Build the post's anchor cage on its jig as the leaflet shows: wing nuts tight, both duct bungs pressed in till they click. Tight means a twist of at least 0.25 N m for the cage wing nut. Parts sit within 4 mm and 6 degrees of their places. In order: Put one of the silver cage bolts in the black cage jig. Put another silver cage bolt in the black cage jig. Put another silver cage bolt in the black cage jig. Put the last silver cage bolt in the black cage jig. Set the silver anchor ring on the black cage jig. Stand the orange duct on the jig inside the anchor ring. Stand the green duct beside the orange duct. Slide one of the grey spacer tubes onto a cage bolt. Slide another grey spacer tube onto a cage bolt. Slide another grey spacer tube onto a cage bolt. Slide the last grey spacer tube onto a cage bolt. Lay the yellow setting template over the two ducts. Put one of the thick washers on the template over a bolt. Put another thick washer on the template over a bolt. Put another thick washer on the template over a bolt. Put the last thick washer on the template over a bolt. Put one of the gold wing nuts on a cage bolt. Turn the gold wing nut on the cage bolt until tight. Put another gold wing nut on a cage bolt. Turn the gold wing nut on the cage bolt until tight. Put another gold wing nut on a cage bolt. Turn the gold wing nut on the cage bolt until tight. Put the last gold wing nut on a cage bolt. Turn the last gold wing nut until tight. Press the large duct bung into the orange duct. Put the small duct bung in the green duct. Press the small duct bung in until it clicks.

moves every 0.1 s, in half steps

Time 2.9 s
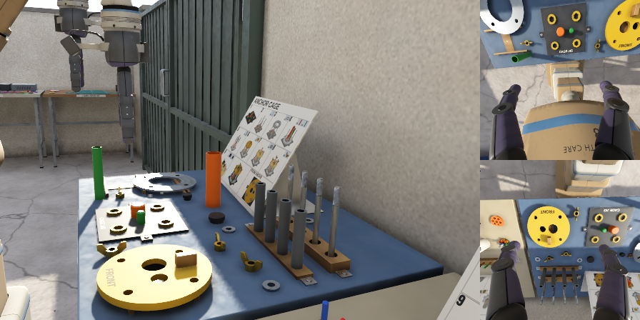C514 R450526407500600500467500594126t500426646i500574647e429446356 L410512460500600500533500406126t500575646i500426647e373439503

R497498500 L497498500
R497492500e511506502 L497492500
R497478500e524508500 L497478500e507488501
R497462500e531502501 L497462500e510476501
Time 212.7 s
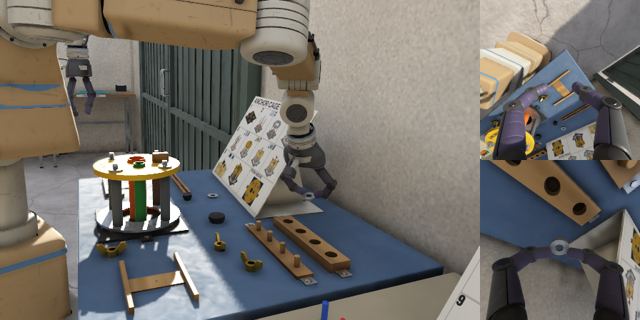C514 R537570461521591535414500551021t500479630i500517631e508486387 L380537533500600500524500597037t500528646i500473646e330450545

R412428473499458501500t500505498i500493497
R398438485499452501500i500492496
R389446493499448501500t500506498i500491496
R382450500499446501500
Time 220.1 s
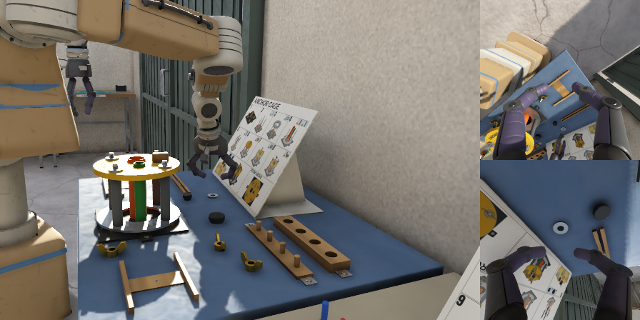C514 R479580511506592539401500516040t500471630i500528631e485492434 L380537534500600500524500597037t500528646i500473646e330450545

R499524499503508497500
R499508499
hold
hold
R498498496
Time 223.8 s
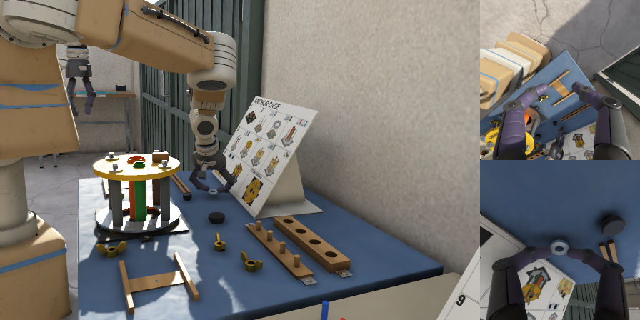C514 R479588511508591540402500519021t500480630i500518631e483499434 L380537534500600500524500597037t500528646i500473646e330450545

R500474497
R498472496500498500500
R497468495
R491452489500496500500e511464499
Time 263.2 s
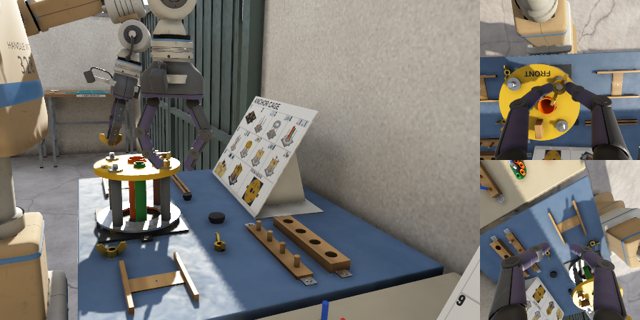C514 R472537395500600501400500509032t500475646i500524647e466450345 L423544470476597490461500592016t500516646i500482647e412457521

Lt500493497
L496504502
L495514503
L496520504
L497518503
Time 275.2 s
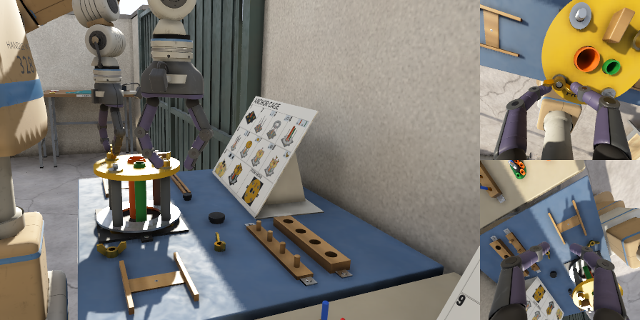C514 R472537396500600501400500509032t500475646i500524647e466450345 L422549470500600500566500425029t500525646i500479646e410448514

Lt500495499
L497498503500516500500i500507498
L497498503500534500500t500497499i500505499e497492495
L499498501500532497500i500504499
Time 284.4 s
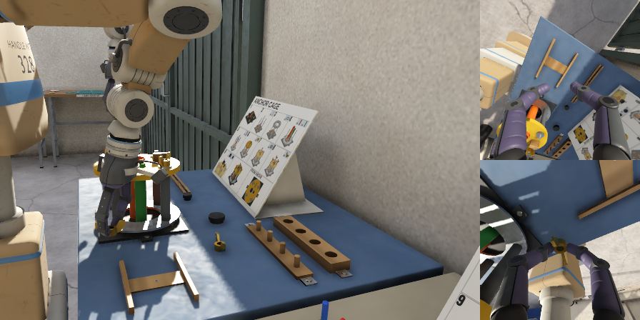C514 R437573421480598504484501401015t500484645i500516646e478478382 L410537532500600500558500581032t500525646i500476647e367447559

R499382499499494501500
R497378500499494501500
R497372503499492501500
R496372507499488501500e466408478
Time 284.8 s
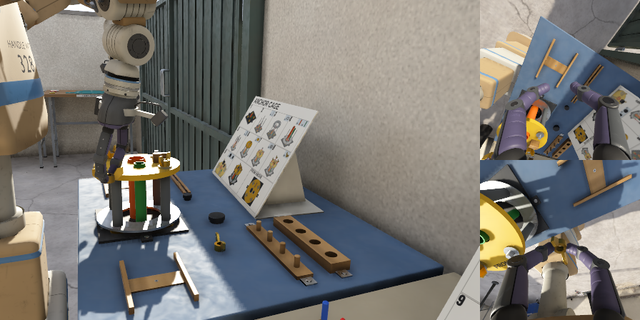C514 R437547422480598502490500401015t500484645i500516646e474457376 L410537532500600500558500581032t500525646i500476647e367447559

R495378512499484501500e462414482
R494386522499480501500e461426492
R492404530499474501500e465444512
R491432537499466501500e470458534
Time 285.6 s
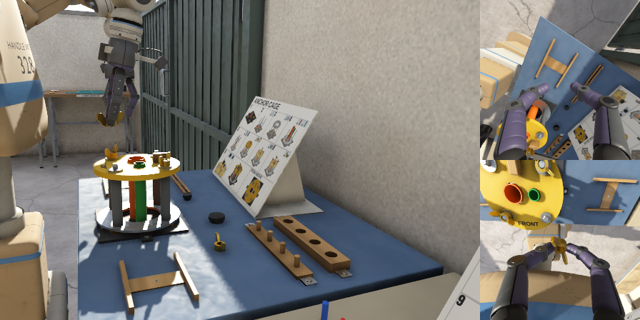C514 R434529439481598490544499410015t500484645i500516646e461439391 L410537532500600500558500581032t500525646i500476647e367447559

R487574558501454501500
R490570539503468500500
R494556519503484500500
R499534504503496500500
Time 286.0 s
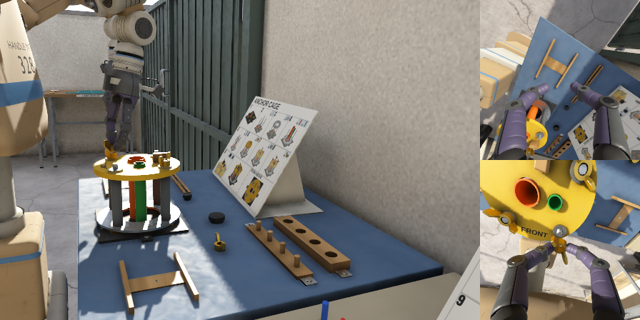C514 R432542446483598487561500421015t500484645i500516646e459447407 L410537532500600500558500581032t500525646i500476647e367447559

R499514499
R497504497501500499500
hold
hold
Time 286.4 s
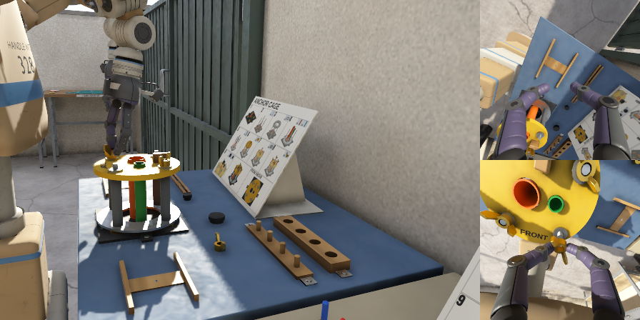C514 R432544447483598487561500421015t500484645i500516646e459449408 L410537532500600500558500581032t500525646i500476647e367447559

hold
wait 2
R500508497
R500518497503500500500
R500520497
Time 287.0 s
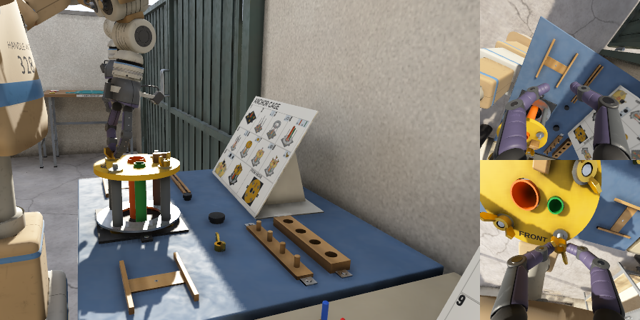C514 R432546447483598488561501421015t500484645i500516646e459450408 L410537532500600500558500581032t500525646i500476647e367447559

R500516497
R500514497
R500512497
R497508497
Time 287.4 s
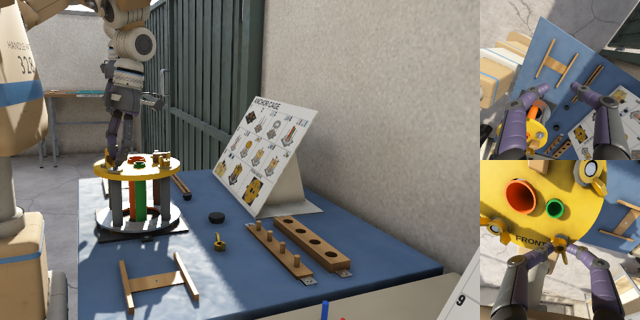C514 R433550447483598488561501421015t500484645i500516646e460453409 L410537532500600500558500581032t500525646i500476647e367447559

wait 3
Rt500508497i500488496
Rt500501500i500499500
Rt500498500i500502500
Rt500496500i500504500
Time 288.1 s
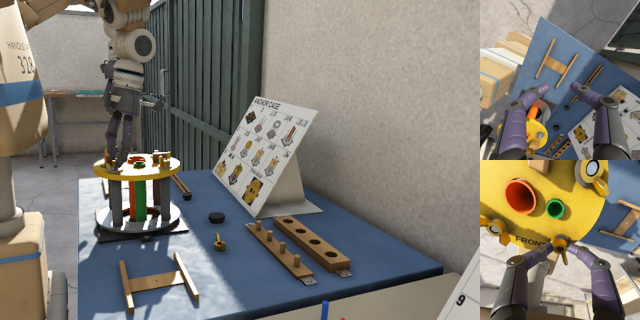C514 R432550447483598488561501421019t500482646i500518646e460453409 L410537532500600500558500581032t500525646i500476647e367447559

Rt500489500i500510500
Rt500484500i500515500
Rt500489500i500511500
hold
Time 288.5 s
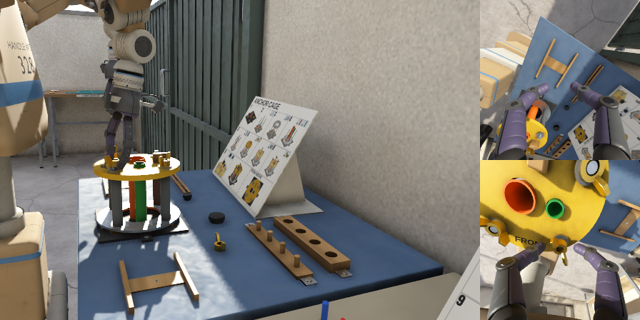C514 R432550447483598488561501421046t500468646i500531646e460453409 L410537532500600500558500581032t500525646i500476647e367447559

hold
R500498497
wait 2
R498496496501510496500
R498492496504530490500
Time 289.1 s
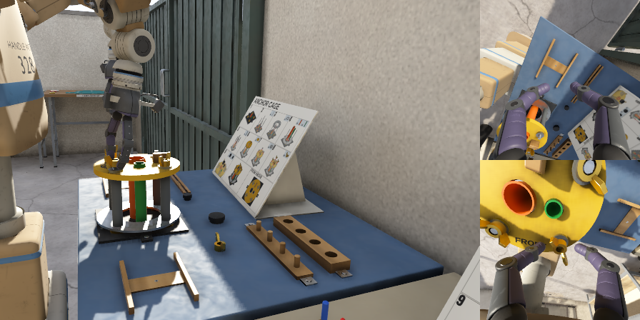C514 R433550447485598490557500418047t500468646i500532646e460453409 L410537532500600500558500581032t500525646i500476647e367447559

R497488495506550484500e502490489
R494486495507562480500e497484492
R506488490507560480500
R530490478505550483500
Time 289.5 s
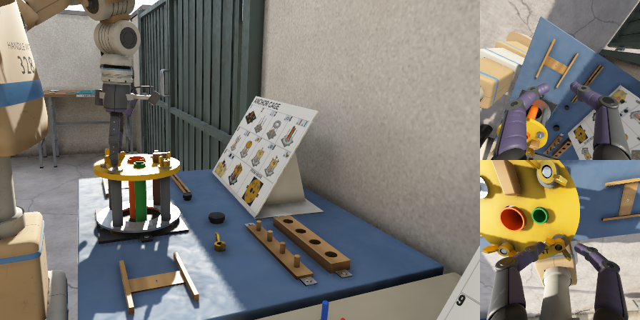C514 R434548446496600499518500402047t500468646i500532646e461450406 L410537532500600500558500581032t500525646i500476647e367447559

R540492464504532490500
R532496448502516494500
R509498441
R484498443
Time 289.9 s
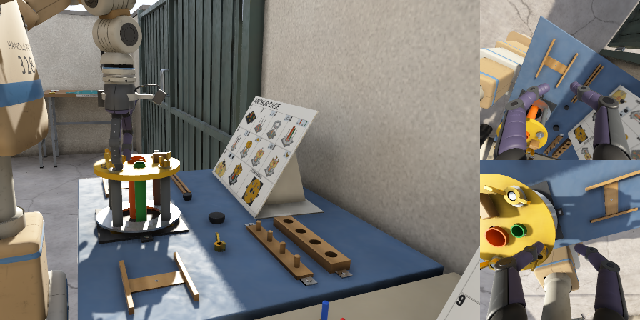C514 R439547436500600501507501400050t500465646i500532646e465449398 L410537532500600500558500581032t500525646i500476647e367447559

R462498456t500503500
R446500476t500504500
R444500503t500504500
R451498526t500503500
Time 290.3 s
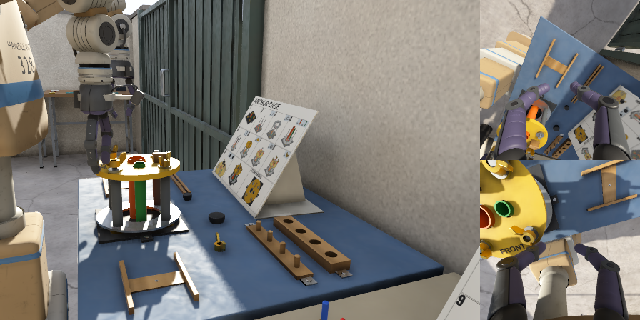C514 R429548433500600500507500400045t500470646i500532646e463448401 L410537532500600500558500581032t500525646i500476647e367447559

R467498543
R491498553t500499500e480502535
R514500550t500497500
R536500537t500496500
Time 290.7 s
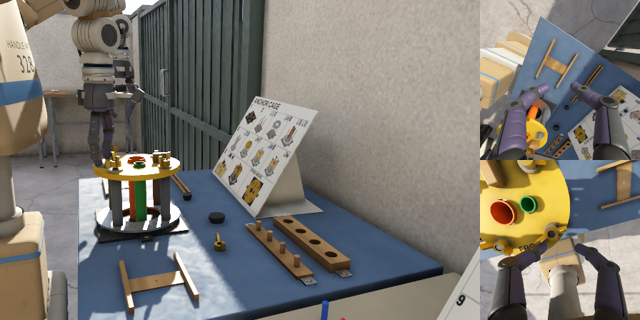C514 R428548443500600500507500400044t500471646i500532646e458448409 L410537532500600500558500581032t500525646i500476647e367447559

R551500515t500495500
R556498491t500495501
R546498469
R528498450
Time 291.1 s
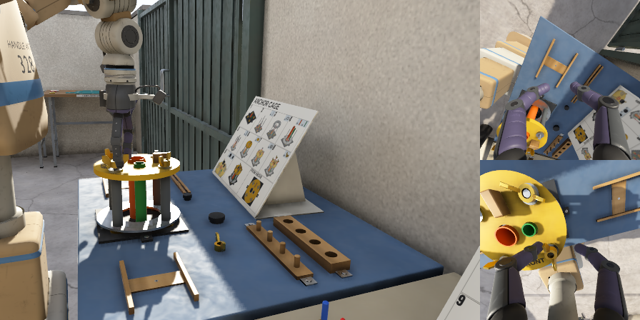C514 R439548441499600500507500400051t500464647i500532646e463449403 L410537532500600500558500581032t500525646i500476647e367447559

R505498440
R480498445t500503499
R459498461
R445498481t500505499
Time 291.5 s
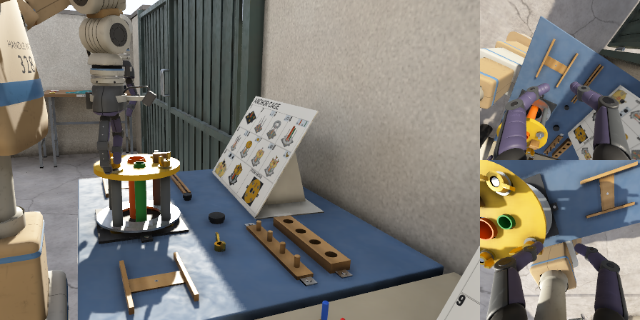C514 R434548432500600501507501400050t500465646i500532646e465448397 L410537532500600500558500581032t500525646i500476647e367447559

R444498503t500505499e474494541
R451498529e473496546
R470498546t500501500e474504544
R495500554t500499501e483508531
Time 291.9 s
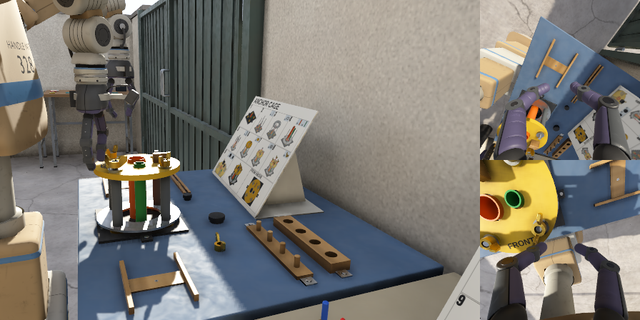C514 R426548439500600500507500400044t500471645i500532646e459447407 L410537532500600500558500581032t500525646i500476647e367447559

R520500550t500498501
R540498533t500496501
R553498512t500496501
R554498487t500496501
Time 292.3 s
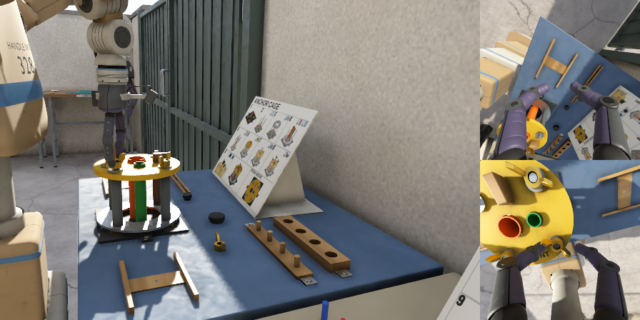C514 R435548445499600500508500400047t500468646i500532646e460449407 L410537532500600500558500581032t500525646i500476647e367447559

R545498465t500497500
R525500447t500499500
R501500442
R475498446
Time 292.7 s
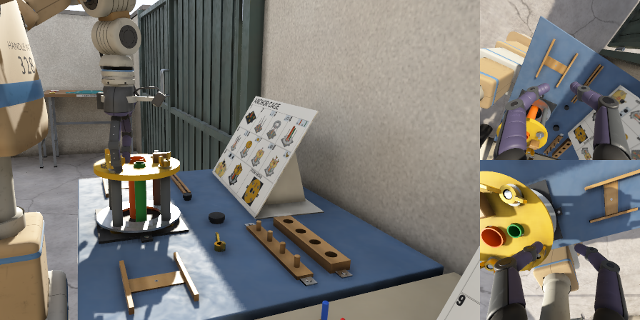C514 R438548435500600501507501400052t500463647i500532646e465449398 L410537532500600500558500581032t500525646i500476647e367447559

R457498462t500504499
R445498484
R442498508t500505499e474494544
R454498531t500503500e470496549
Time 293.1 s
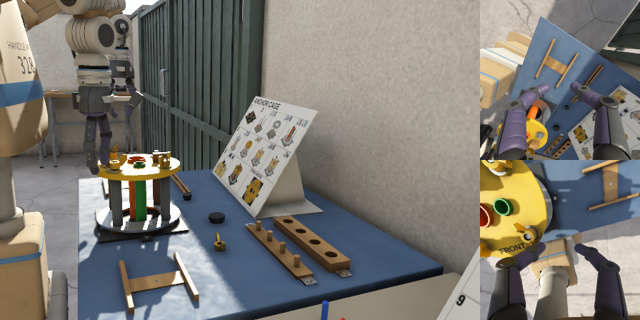C514 R428548433500600500507500400046t500469645i500532646e462447402 L410537532500600500558500581032t500525646i500476647e367447559

R473500548
R498500554
R523498547t500497501
R543498533t500496501
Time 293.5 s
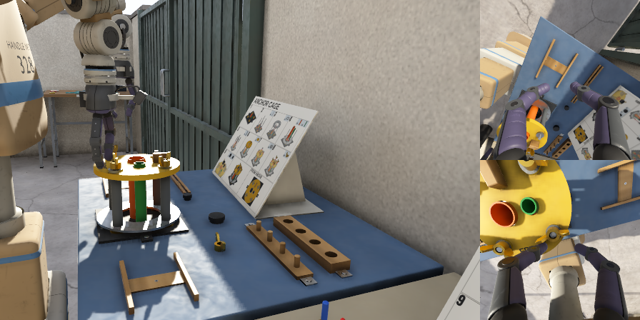C514 R429549444500600500507500400044t500471646i500532646e458448409 L410537532500600500558500581032t500525646i500476647e367447559

R554498508t500495501
R554498484
R542498462t500497500
R522500445
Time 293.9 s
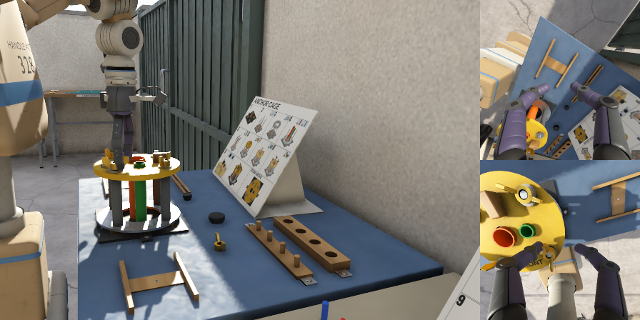C514 R439549440499600500507500400051t500464647i500532646e463449402 L410537532500600500558500581032t500525646i500476647e367447559

R498500442
R474498448t500503499
R454498465t500504499e491490508
R444498488t500505499e478490531
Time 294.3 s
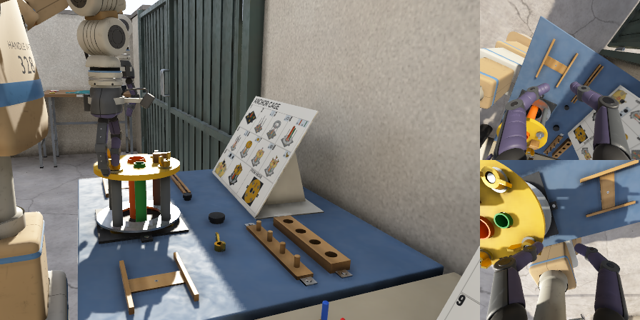C514 R433549432500600500507500400050t500465646i500532646e464447398 L410537532500600500558500581032t500525646i500476647e367447559

R444498512t500505499
R454498534t500503500
R476498548
R502500552
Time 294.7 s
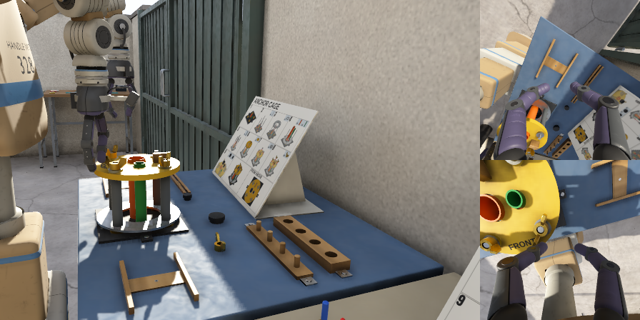C514 R426549439500600500507500400043t500472645i500532646e458447408 L410537532500600500558500581032t500525646i500476647e367447559

R527500542t500497501
R545498521t500496501
R541498505t500495501
R523498499
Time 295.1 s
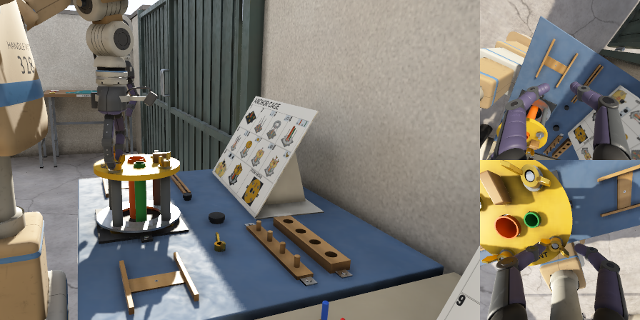C514 R434549444499600500507500400047t500468646i500532646e460449407 L410537532500600500558500581032t500525646i500476647e367447559

Rt500497500
hold
Rt500499500
R497498497i500495500
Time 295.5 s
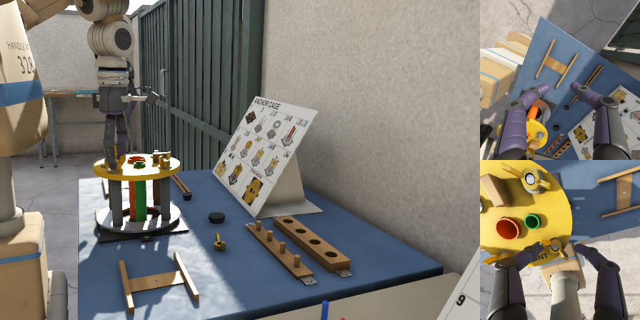C514 R434549444500600500507500400049t500465646i500532646e460449407 L410537532500600500558500581032t500525646i500476647e367447559

R494498500500498500500
R493498505
R492498506500498500500i500495500
R490498505500502500500t500504499
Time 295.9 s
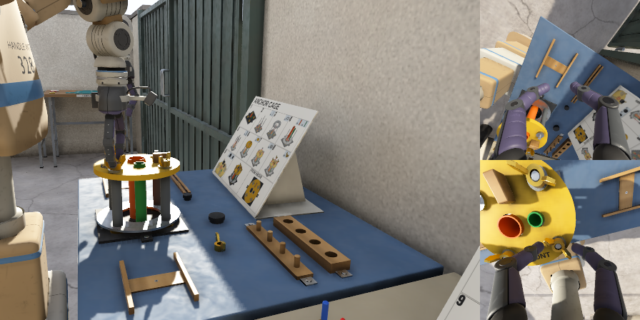C514 R433549446500600500509500400043t500465646i500526646e459449408 L410537532500600500558500581032t500525646i500476647e367447559

R493498502500508500500t500508499i500492498
R497498500500526500500t500505500i500499500
R499498499500552500500t500504501
R499498499500574500500t500504500e507506498
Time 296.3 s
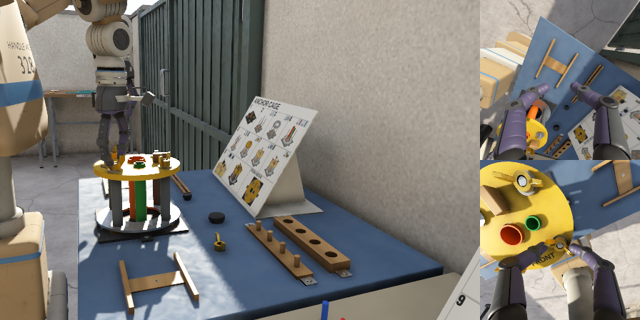C514 R432549446500600499481499402034t500472646i500523646e459450409 L410537532500600500558500581032t500525646i500476647e367447559

R497498497501586499500t500503499i500496499
R497498497501584499500t500506498i500491498
R497498497500568500500t500507498i500489497
R499498499501554501500t500507499i500489497
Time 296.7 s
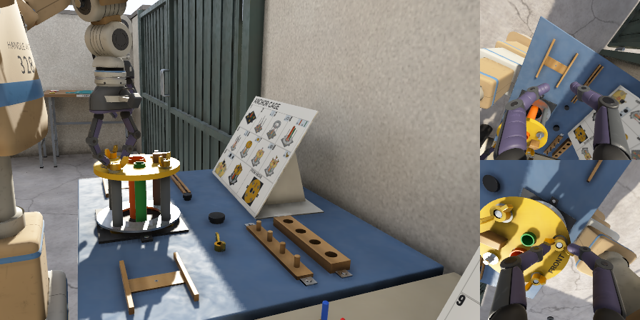C514 R432549446500600500433500426025t500477645i500520645e460452409 L410537532500600500558500581032t500525646i500476647e367447559

R500498497500548500500
R500496497500544500500i500493498
R499498499500542500500t500502500i500496499e500500500
R499498499501542499500t500501500i500498500
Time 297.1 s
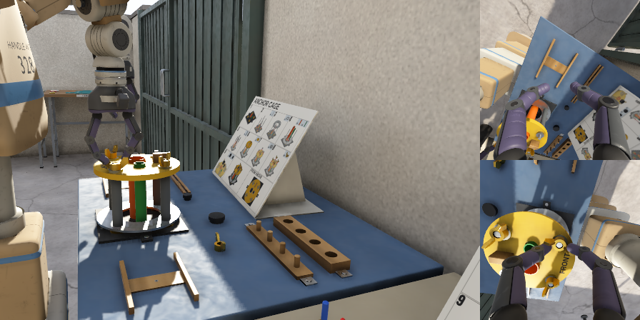C514 R432549446500600500413500452024t500478645i500519646e461453409 L410537532500600500558500581032t500525646i500476647e367447559

R500498497501540499500t500499500i500499500
R500498497500528500500i500501500
R500498497500514500500
Rt500499500i500501500
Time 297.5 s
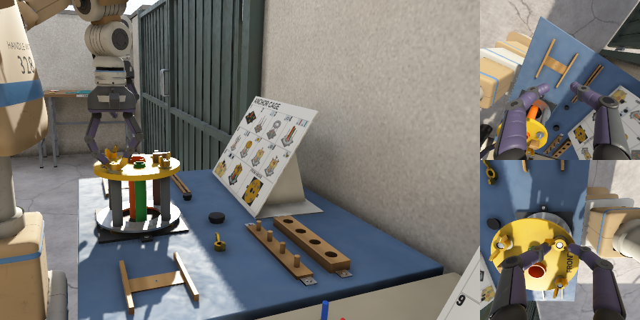C514 R432549446500600500406500466026t500477645i500521646e461453409 L410537532500600500558500581032t500525646i500476647e367447559

hold
Ri500501500
R499498499500514500500
R499498499500534500500
R499498499500536500500i500502501
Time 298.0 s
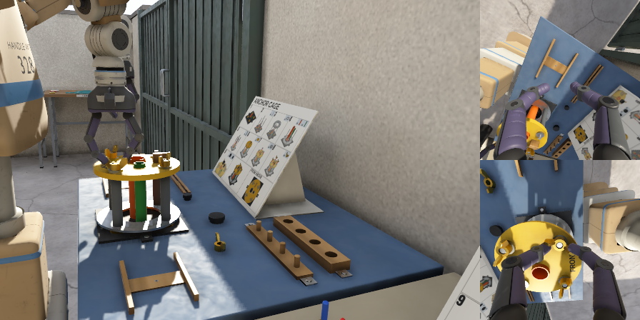C514 R432549446500600500402500480027t500477645i500521646e461454409 L410537532500600500558500581032t500525646i500476647e367447559

hold
R500498497500508500500
Rt500499501
hold
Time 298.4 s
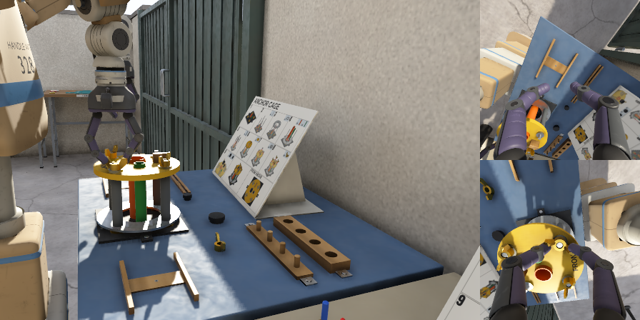C514 R432549446500600500401500484027t500477645i500521646e461454409 L410537532500600500558500581032t500525646i500476647e367447559

R497498497501512499500
R497498497501528499500
R500498497501532501500
R500498497t500499500
